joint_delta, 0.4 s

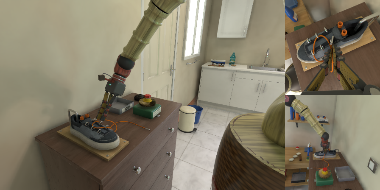R joints 30 23 52 63 43 45 71, 661 -212 101, 32 37 -87, 74 -67 -2, 3. Torso joints 418. Base. Camera 354 389 440, 18 -92 -33, -98 -20 1

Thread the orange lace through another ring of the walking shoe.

R501499505501515497495510 B500500500
